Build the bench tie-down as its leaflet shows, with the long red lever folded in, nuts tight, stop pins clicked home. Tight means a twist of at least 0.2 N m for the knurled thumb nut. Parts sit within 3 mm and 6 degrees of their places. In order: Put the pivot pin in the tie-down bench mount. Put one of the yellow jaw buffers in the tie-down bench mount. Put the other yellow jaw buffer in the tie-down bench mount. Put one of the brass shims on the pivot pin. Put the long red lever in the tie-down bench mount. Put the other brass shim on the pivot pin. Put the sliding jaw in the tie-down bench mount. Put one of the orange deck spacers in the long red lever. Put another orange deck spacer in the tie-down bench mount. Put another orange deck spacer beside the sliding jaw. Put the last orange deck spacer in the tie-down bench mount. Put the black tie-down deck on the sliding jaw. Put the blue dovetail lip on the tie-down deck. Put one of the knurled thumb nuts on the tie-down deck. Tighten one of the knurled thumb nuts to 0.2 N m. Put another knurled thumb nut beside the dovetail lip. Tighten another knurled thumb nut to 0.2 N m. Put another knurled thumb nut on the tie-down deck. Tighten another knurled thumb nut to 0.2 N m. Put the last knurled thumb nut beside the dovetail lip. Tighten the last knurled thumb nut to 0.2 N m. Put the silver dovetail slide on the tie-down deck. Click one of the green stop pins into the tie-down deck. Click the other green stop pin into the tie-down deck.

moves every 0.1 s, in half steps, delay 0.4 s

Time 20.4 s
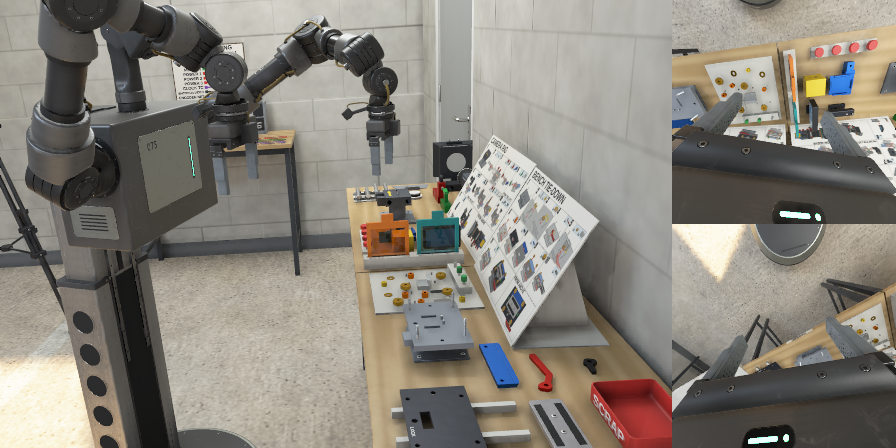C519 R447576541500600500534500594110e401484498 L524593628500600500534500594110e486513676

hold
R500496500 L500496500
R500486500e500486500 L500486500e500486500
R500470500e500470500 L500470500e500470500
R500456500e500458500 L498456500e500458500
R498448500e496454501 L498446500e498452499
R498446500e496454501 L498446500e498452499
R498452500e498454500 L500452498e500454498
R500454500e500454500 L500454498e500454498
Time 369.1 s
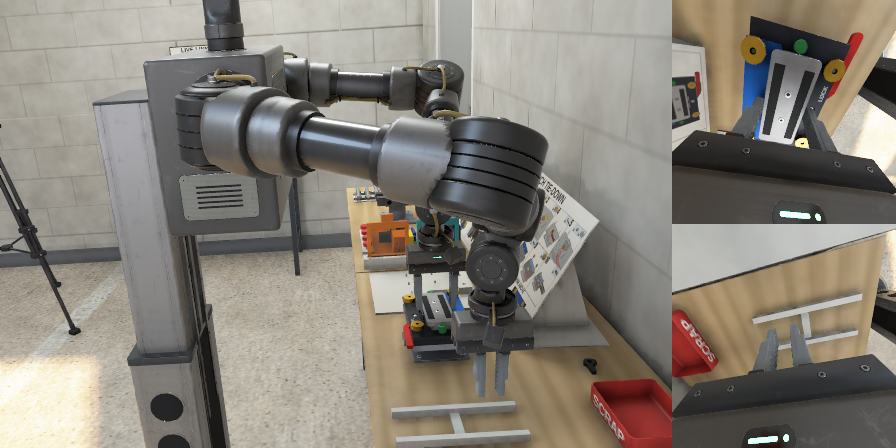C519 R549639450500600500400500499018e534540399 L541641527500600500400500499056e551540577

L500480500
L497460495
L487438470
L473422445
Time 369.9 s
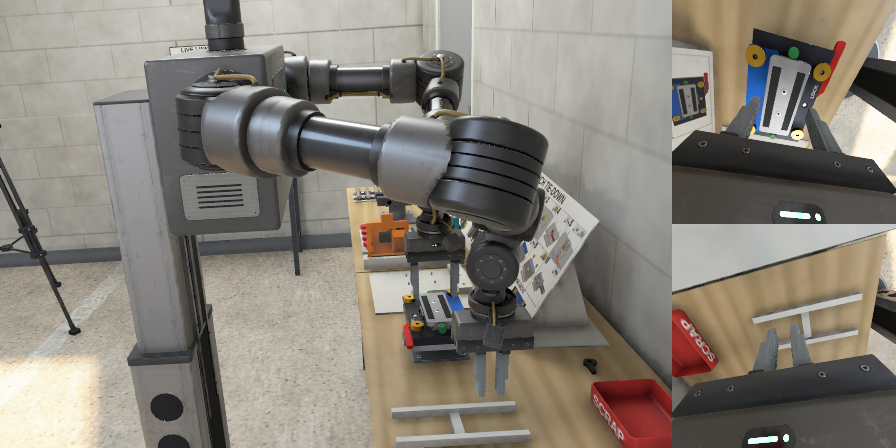C519 R550639450500600500400500499018e534540399 L540632523500600500400500499064e551534576

L491480481e493486481
hold
hold
hold
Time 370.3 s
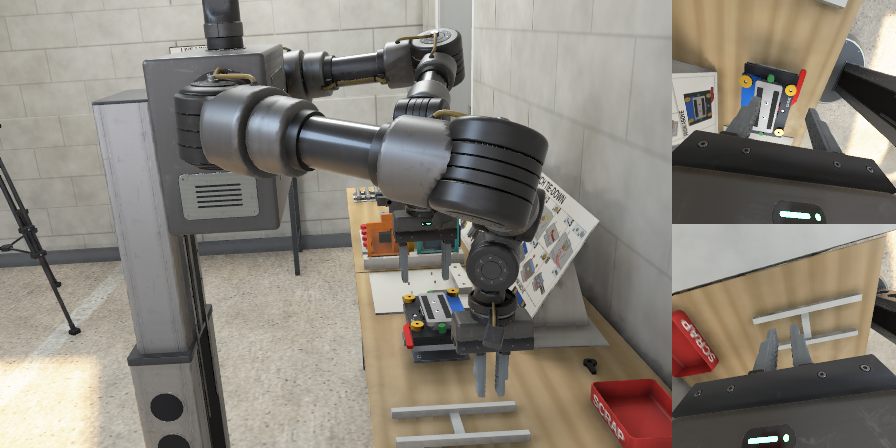C519 R549639449500600500400500500018e534540399 L533617510500600501400500499064e549523563

hold
L508518515500500500503
L516536533
L523554552
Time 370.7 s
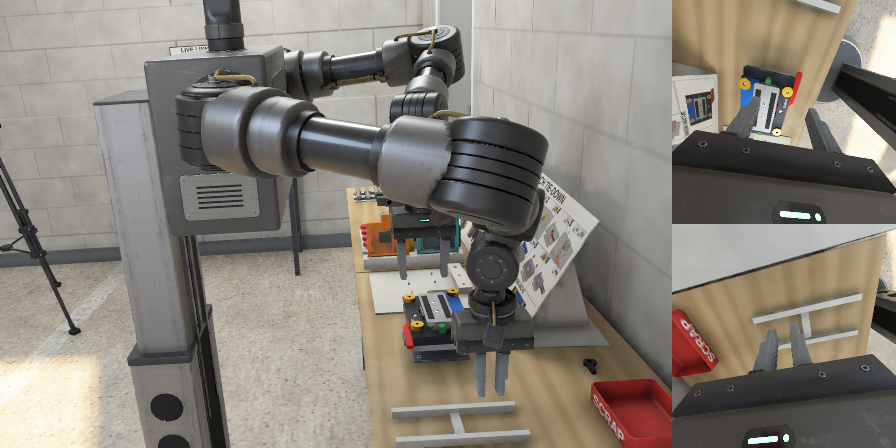C519 R549639450500600500400500499018e534540399 L533616508500600500400500499064e548521561

L526562559498500500500
L527566561
L526562558
L518548543
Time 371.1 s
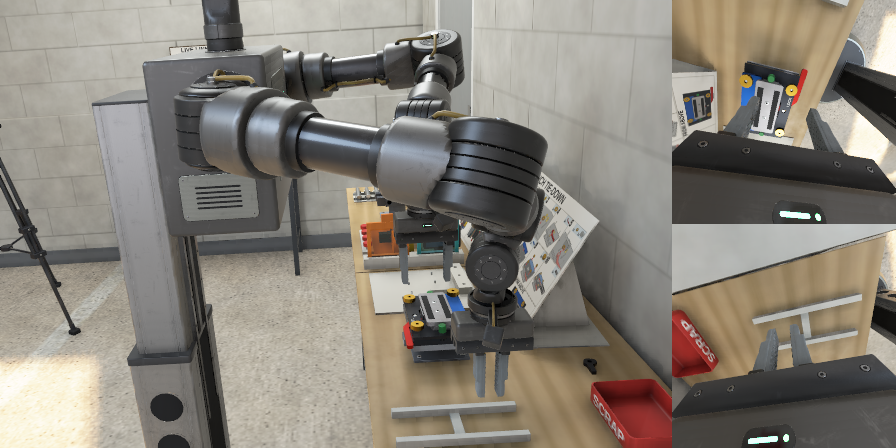C519 R549639449500600500400500500018e534540399 L535620512500600501400500499067e549524563

L513530530
L508514515
hold
hold
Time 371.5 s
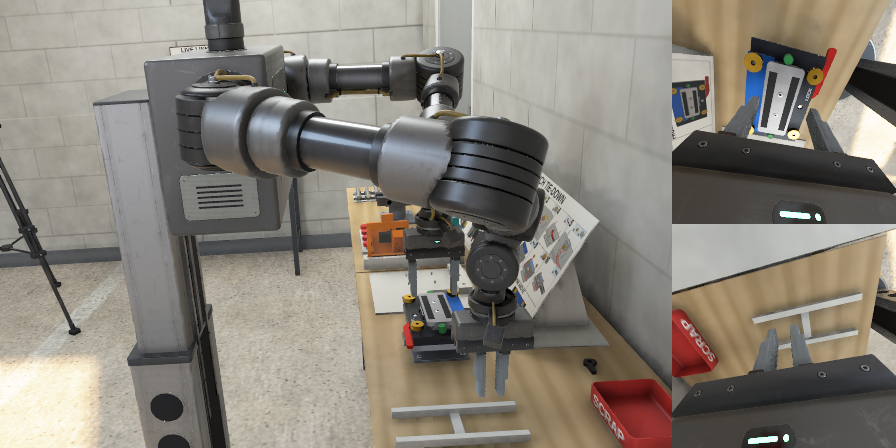C519 R549639450500600500400500499018e534540399 L540633524500600500400500499067e551533574

hold
L499508502
L499516504
L499522504
L501522504
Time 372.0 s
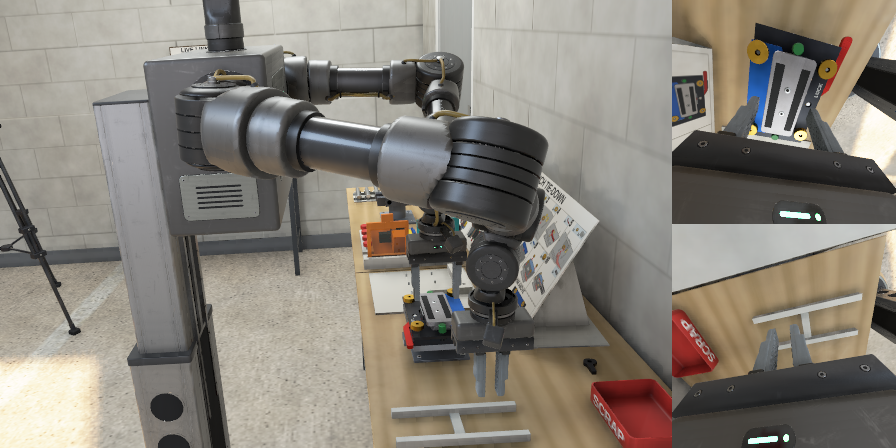C519 R549639450500600500400500500018e534540399 L541636527500600500400500499067e551535578

L500518502
L500512500
hold
hold
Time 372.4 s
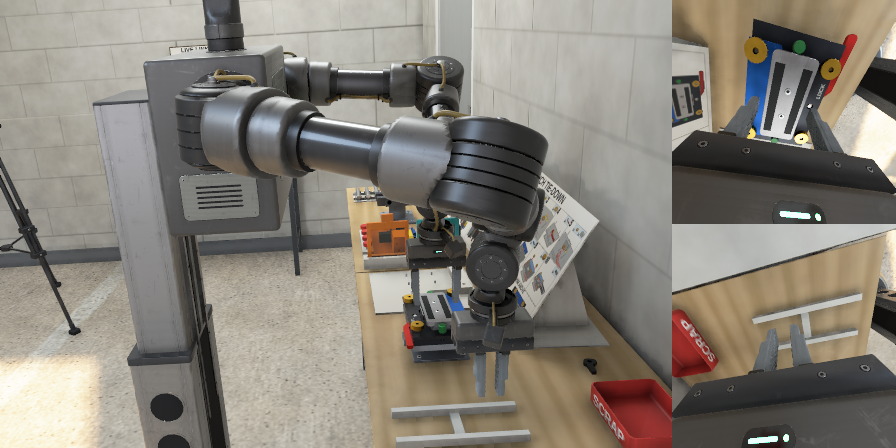C519 R549639450500600500400500499018e534540399 L541639527500600500400500499067e551538578

hold
L498500500500500500485
hold
hold
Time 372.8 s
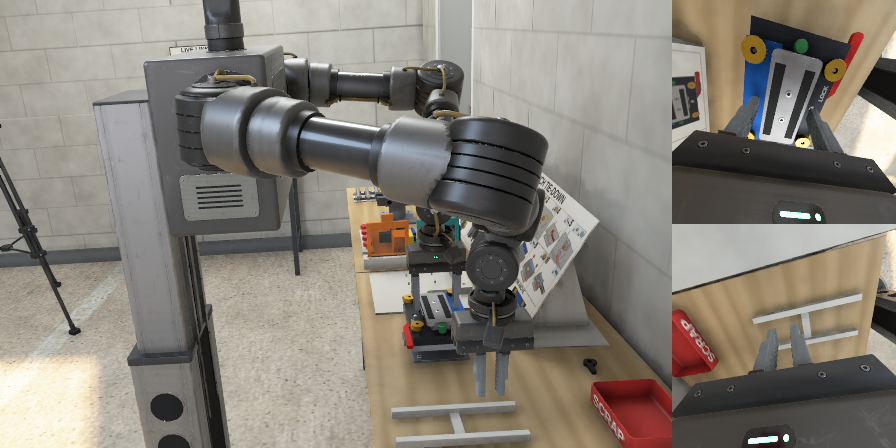C519 R549639450500600500400500499018e534540399 L541641527500600500400500499067e551540578

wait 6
L500500498
hold
hold
L500500498500500500510
L500500498500500500508
hold
hold
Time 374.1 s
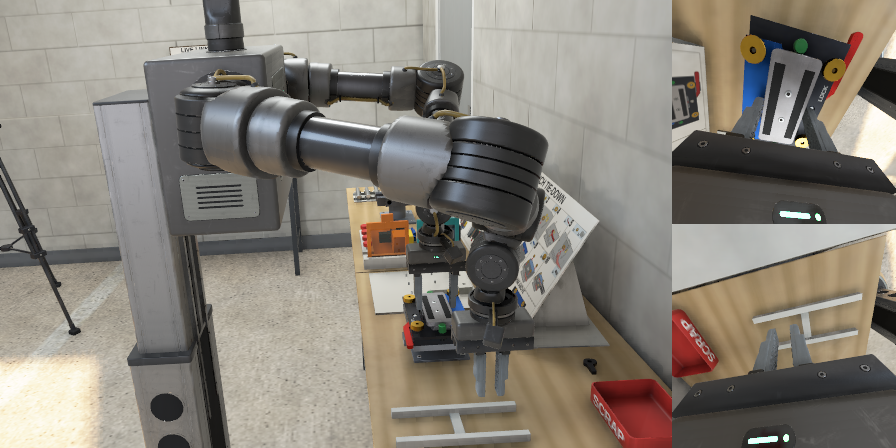C519 R549639450500600500400500499018e534540399 L541641527500600500400500499056e551540578

L500488500
L500470500
L492448485
L480430458
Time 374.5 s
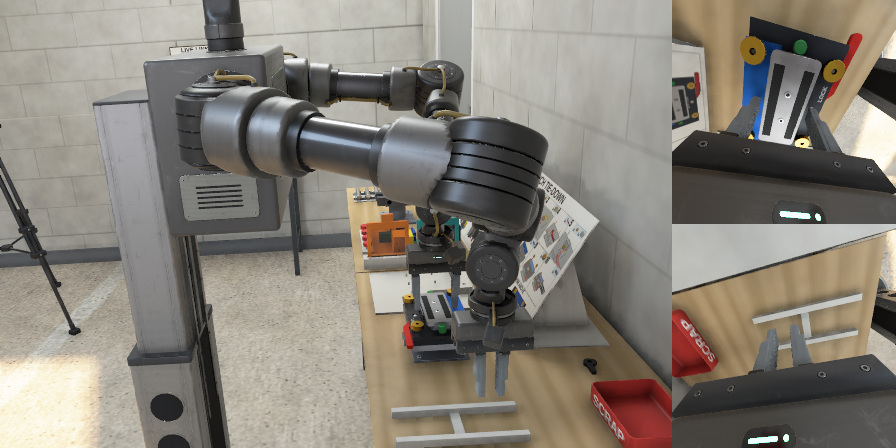C519 R549639450500600500400500499018e534540399 L541641527500600500400500499064e551540578

L470416433e494436440
L463412420e489430427
L466426428e483444430
L475448448e486464450
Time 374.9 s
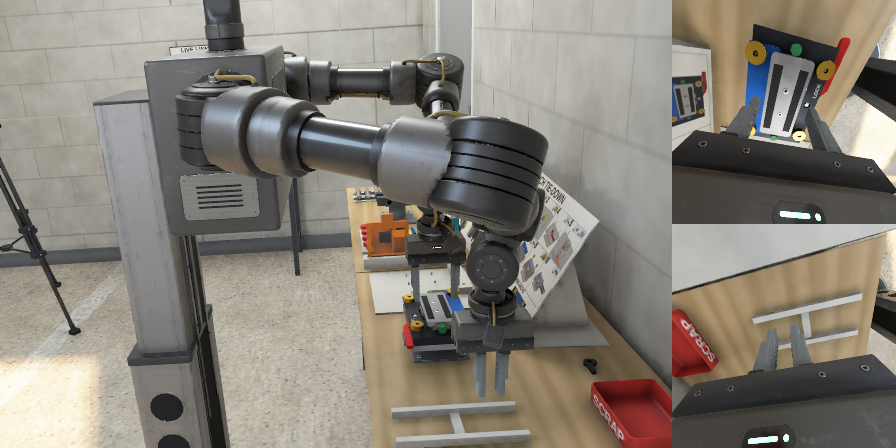C519 R550639450500600500400500499018e534540399 L540634525500600500400500499064e551536578

L485470473
L495486489
hold
hold
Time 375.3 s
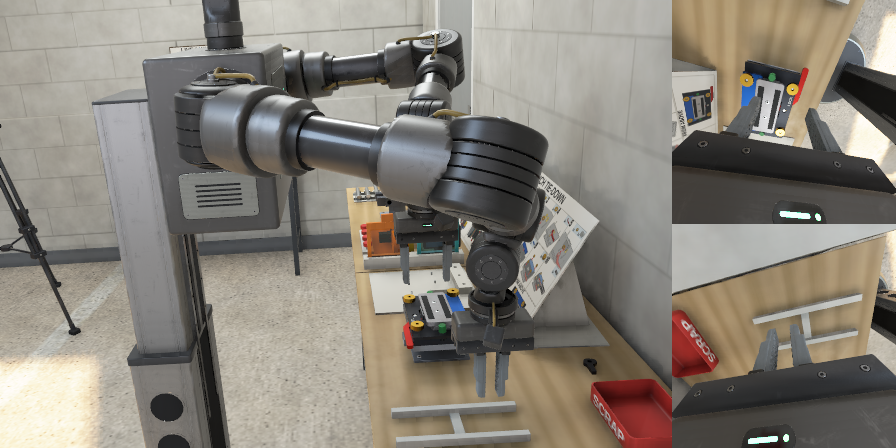C519 R549640449500600500400500500018e534540399 L534618511500600500400500499064e549523565

hold
hold
hold
hold
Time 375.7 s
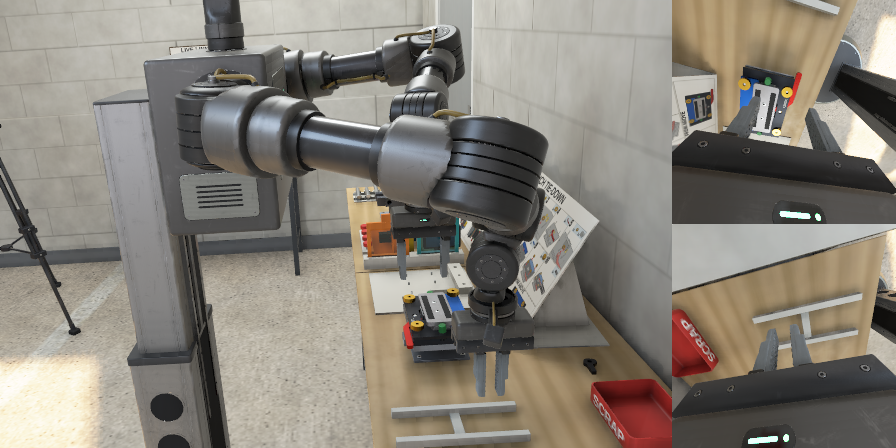C519 R550639450500600500400500499018e534540399 L533616508500600500400500499064e548521561

hold
hold
hold
hold
hold
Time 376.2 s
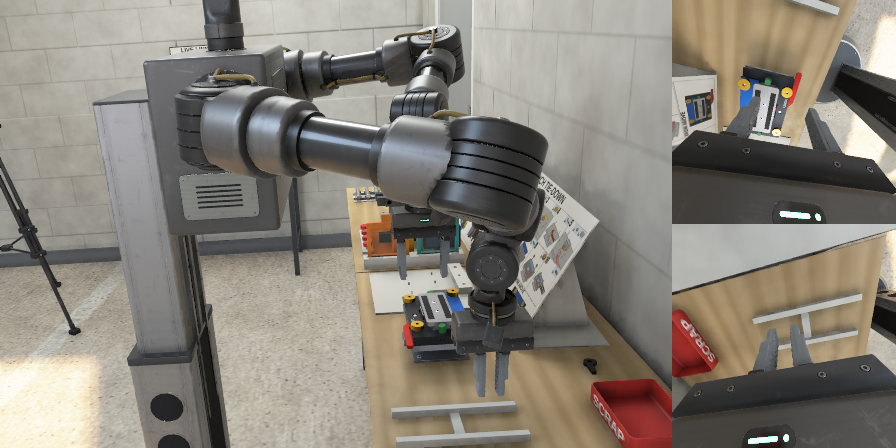C519 R549639450500600500400500499018e534540399 L533616508500600500400500499064e548521561

hold
hold
hold
hold
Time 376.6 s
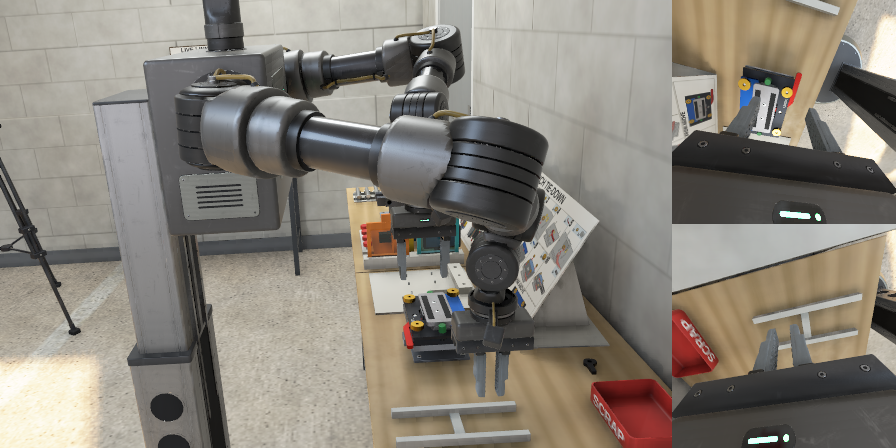C519 R549639450500600500400500499018e534540399 L533616508500600500400500499064e548521561

hold
hold
